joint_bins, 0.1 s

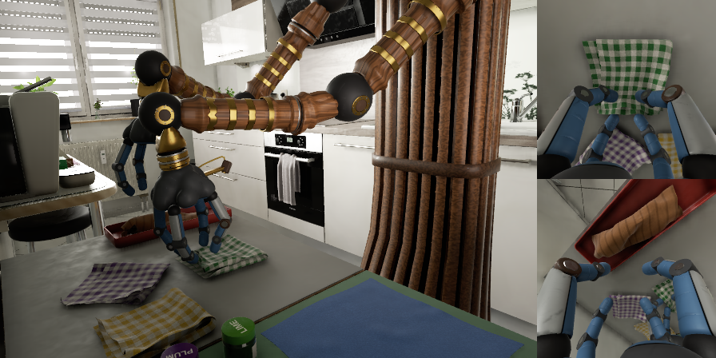R joints 45 38 -65 97 33 -104 -67, 722 -246 901, 14 0 -99, -9 100 -1, 84, tips 0 -52 179, 51 0 179, 0 52 179, -52 0 179. L joints -40 41 33 59 -20 -103 -33, 707 -44 802, -16 0 -99, -70 71 11, 49, tips 0 35 179, 34 0 178, 0 -34 178, -34 0 179. Torso joints 433. Base. Camera 1007 630 1100, -58 -79 -22, -80 60 -5

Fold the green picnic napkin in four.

128 128 128 128 128 128 128 109 128 128 128 128 128 128 128 128 128 128 128 128 128 128 128 128 128 128 128 72 128 128 128 128 128 128 128 128 128 128 128 128 128 128 128 128
